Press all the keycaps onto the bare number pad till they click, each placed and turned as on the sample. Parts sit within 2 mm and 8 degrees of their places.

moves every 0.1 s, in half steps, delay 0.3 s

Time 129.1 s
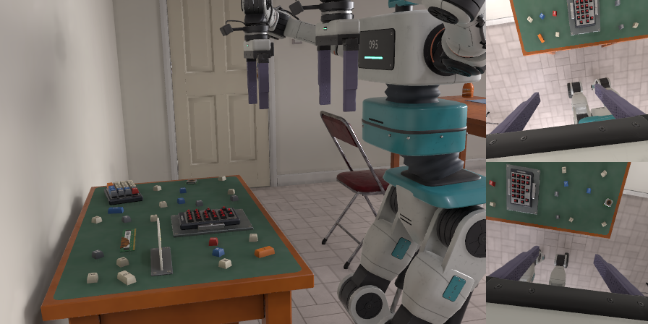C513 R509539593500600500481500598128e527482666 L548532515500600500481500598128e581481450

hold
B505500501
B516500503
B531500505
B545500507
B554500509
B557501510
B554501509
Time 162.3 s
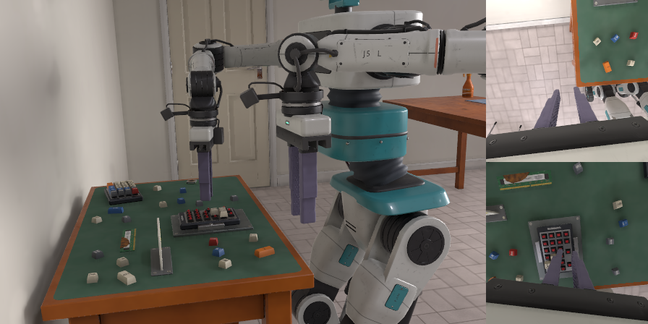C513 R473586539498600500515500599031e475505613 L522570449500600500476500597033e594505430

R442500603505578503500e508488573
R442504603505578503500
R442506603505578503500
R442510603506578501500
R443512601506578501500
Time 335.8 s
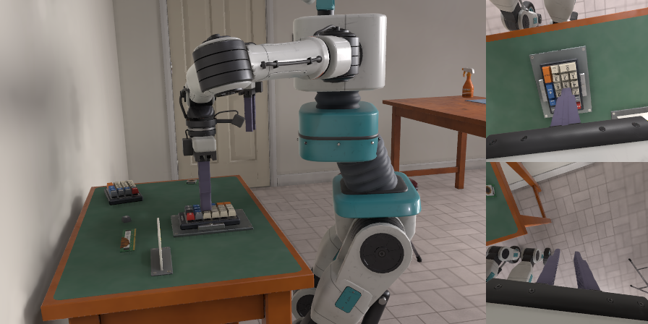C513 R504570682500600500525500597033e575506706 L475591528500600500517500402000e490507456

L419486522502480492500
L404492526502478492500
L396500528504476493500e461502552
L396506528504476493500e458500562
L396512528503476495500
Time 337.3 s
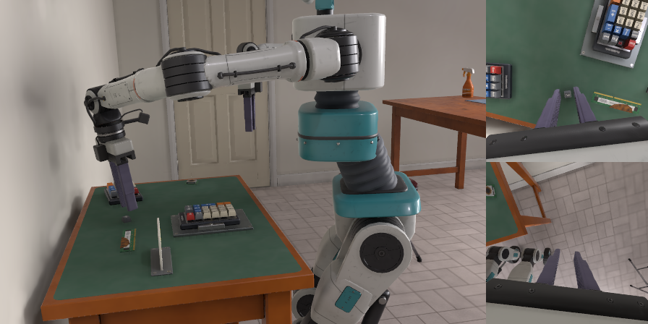C513 R504570682500600500525500597033e575505706 L427592541513599508555499416031e473511486

L501528498502506501500
L501530498
L500522500
L499514502
hold
L500502500
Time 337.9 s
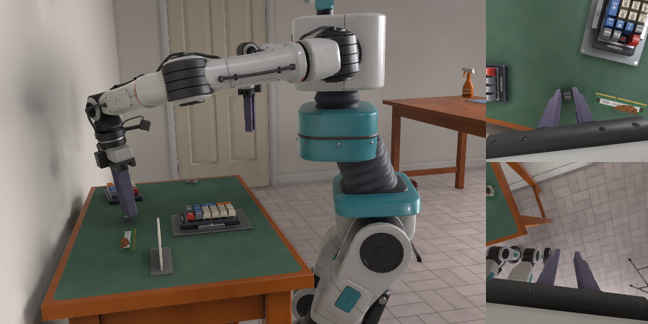C513 R504570682500600500525500597033e575505706 L427596541512599508553500415026e473514486

L500500500500502500488
hold
hold
hold
L500484500
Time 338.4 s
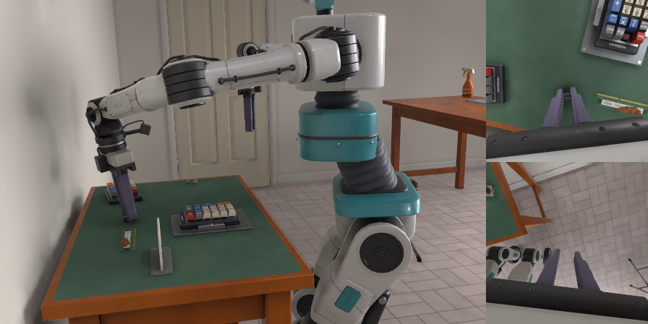C513 R504570682500600500525500597033e575505706 L427598541512599508552500415016e473515486

L503468499500494500500e499478493
L515470496500468500500e507476472
L530482490500440500500
L537488485500420500500
L541488485500408500500
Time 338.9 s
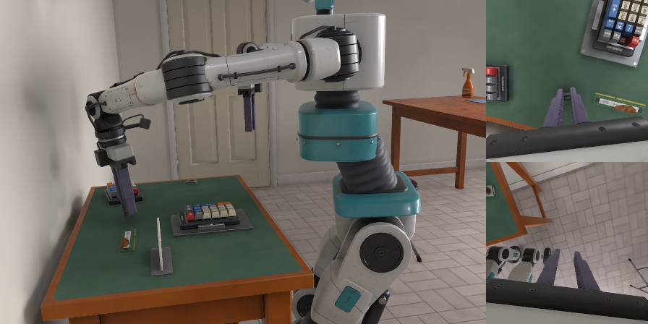C513 R504570682500600500525500597033e575505706 L427595541512599508553500415016e473513486

L544488484501404498500e531486442
L545488482501402498500e534482445
Re500500500 L545488482501402498500e533486452
L545488482501402498500e529486461
L546490480499402497500
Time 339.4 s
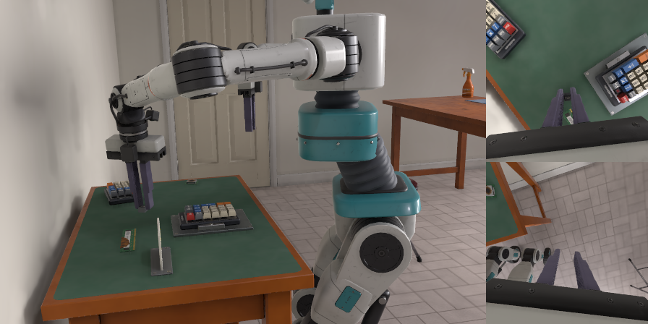C513 R504570682500600500525500597033e575505706 L438591537502599514599501483016e480509470

L546488480501402498500
L547490479501404498500
L547490479501404498500
L547494479499402497500
L544500479501404498500e505498494
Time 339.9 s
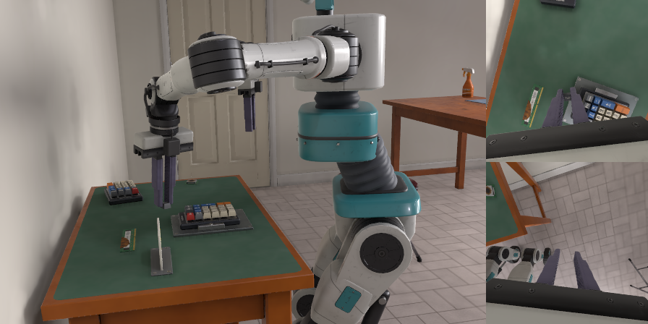C513 R504570682500600500525500597033e575506706 L450587532489599511573501568016e488506458

L535506484501418498500
L524508488501436498500
L514508494500458500500
L508506497498476499500
hold
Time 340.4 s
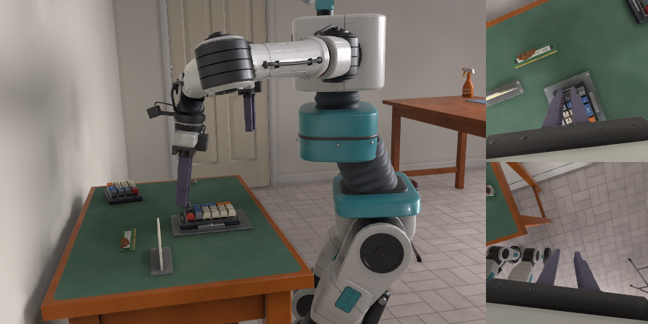C513 R504570682500600500525500597033e575506706 L461587526485599500499500600016e491506455

L498502499501498498500
hold
L500500500500500500500
hold
hold
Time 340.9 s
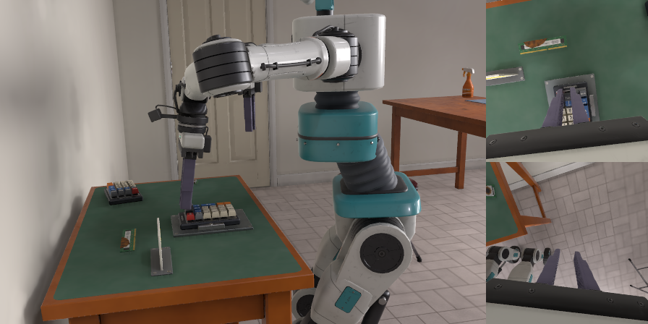C513 R504570682500600500525500597033e575506706 L463588526486599498483500598016e490507456

L498504499
L498508499
L500510500
L499510502
hold
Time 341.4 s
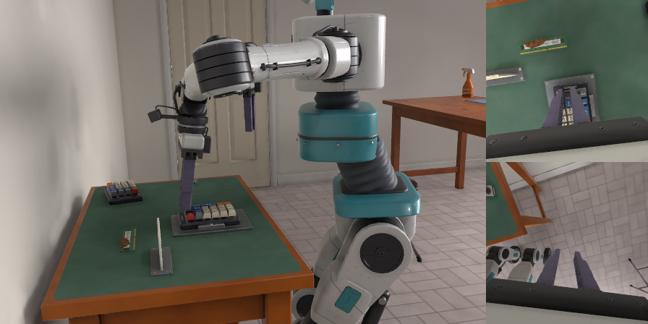C513 R504570682500600500525500597033e575506706 L462588526486599497483500598016e490507456

L500504500500500500506
hold
hold
hold
hold
hold
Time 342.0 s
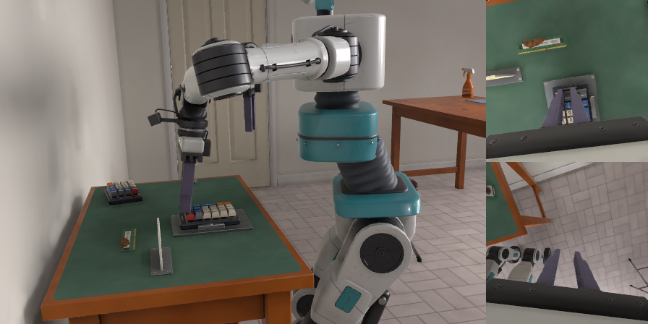C513 R504570682500600500525500597033e575506706 L462590526486599497483500599016e490508456

L502500501501500498500
L511496501504498484500
L517490502505498473500
L512490504504500479500
hold
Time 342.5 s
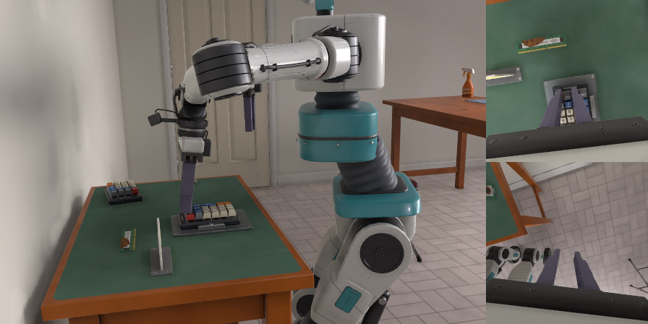C513 R504570682500600500525500597033e575506706 L463590526488599498483500598022e490508456

hold
L500500500500500500478
hold
hold
hold
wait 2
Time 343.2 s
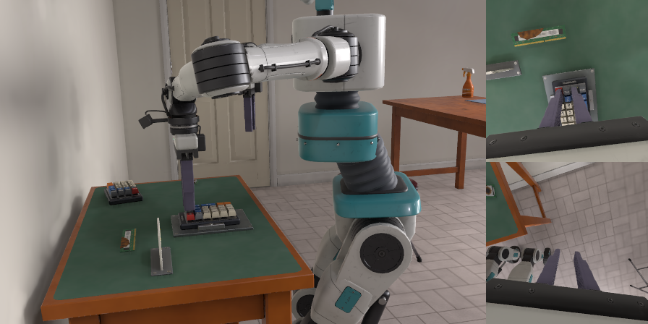C513 R504570682500600500525500597033e575506706 L465589526500600500482500598022e490508457

L500502500
L500506500
L500510500
L500514500
L500516500
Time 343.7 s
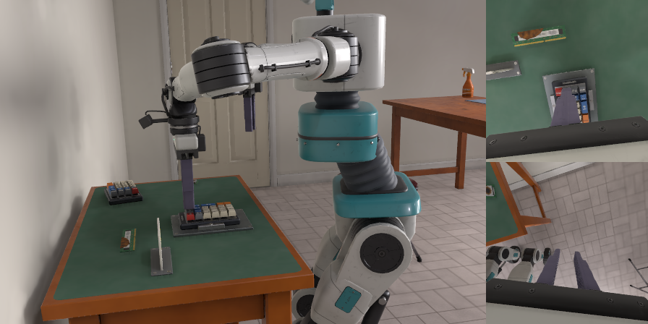C513 R504570682500600500525500597033e575506706 L465589526500600500482500598000e490508457

L500518500
L500524500
L500524500
L501526498
hold
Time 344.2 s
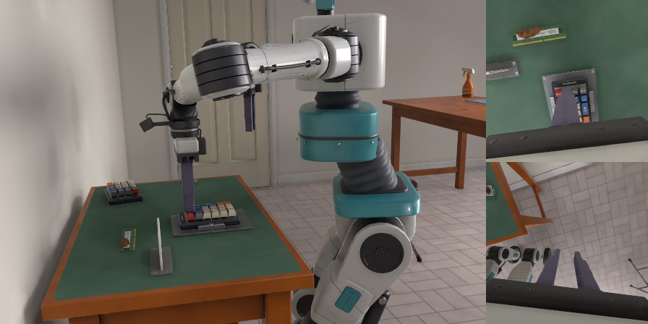C513 R504570682500600500525500597033e575506706 L465591526499600500482500598000e490509457

hold
L501506498
L500482500501500498540e501486498
L501452503500500500540e499472497
L504428506500500500540
L503428508500500500540
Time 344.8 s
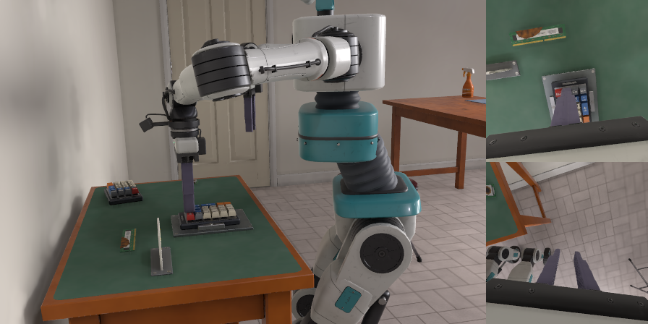C513 R504570682500600500525500597033e575506706 L465590526500600500482500598000e490509457

L501438507500500500540
L502456505500500500540
L503476504500500500525
L501490503
hold
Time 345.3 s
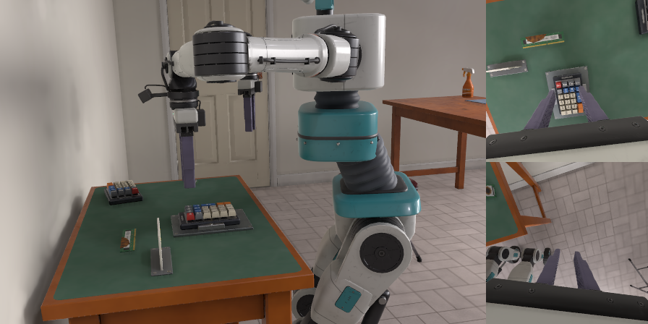C513 R504570682500600500525500597033e575506706 L465575528500600500482500598055e490502457

hold
hold
hold
hold
hold
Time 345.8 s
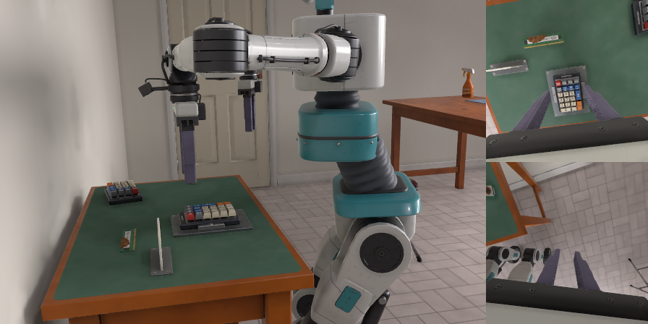C513 R504570682500600500525500597033e575506706 L466571528500600500482500598080e490501457

hold
hold
hold
hold
hold
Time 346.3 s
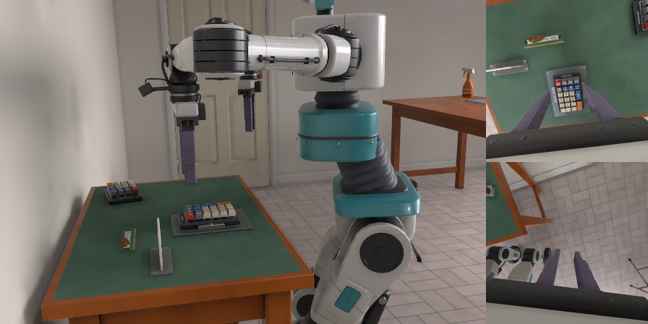C513 R504570682500600500525500597033e575506706 L466571528500600500482500598080e490501457

done
